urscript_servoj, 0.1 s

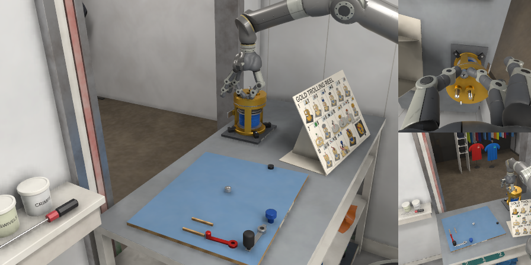R joints -9 59 -24 54 -2 85 -39, 786 -23 1005, 0 1 -100, 100 5 0, 11, tips 0 -19 175, 30 95 176, 0 15 177, -30 95 176. Torso joints 818. Base. Camera 99 1320 1522, 52 -75 -41, -83 -55 -4
servoj([-0.1517, 1.0247, -0.4221, 0.9398, -0.0392, 1.4780, -0.6889])
rq_move(237)
set_thumb([0.000, -0.019, 0.175])
set_index([0.030, 0.095, 0.176])
set_middle([0.000, 0.015, 0.177])
set_ring([-0.030, 0.095, 0.176])
set_torso([0.818])
set_base([0.000, 0.000, 0.0000])

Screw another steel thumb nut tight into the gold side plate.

servoj([-0.1471, 1.0247, -0.4265, 0.9389, -0.0469, 1.4789, -0.6940])
rq_move(234)
set_thumb([0.000, -0.021, 0.175])
set_middle([0.000, 0.016, 0.177])
set_base([0.000, 0.000, -0.0004])
